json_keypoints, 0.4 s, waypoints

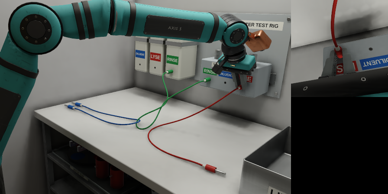R 961 -187 179, 52 12 -85, -22 97 0, 14. Camera 166 -813 421, 51 81 -30, 85 -53 3
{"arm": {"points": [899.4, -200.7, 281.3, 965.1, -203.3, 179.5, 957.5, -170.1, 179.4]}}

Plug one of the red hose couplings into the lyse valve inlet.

{"arm": {"points": [896.9, -201.9, 282.0, 965.2, -215.0, 180.1, 951.9, -159.6, 180.0]}}
